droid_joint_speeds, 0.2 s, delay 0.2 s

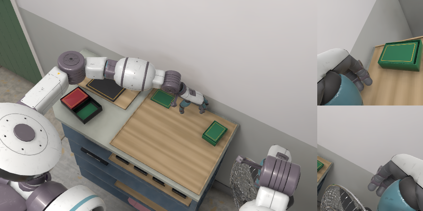R joints 46 95 18 103 94 -88 14, 565 -591 1318, 0 0 -100, 100 0 0, 76, tips 22 10 153, 30 107 155, 6 106 155. L joints 116 15 -96 76 77 -48 19, 860 -159 942, 3 2 -100, -68 74 -1, 76, tips 21 -9 153, 30 -106 154, 5 -106 155. Torso joints 430. Base. Camera 6 -549 2267, 47 33 -81, 61 -79 3

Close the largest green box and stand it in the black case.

[0.00, 0.00, 0.00, 0.00, 0.00, 0.00, 0.00, 0.36, 0.000, 0.000, 0.000, 0.000, 0.000, 0.000, 0.000, 0.000, 0.000, 0.04, 0.17, -0.07, 0.23, -0.47, -0.27, 0.90, 0.36, 0.000, 0.000, 0.000, 0.000, 0.000, 0.000, 0.000, 0.000, 0.000, 0.001, 0.000, 0.000, 0.00]
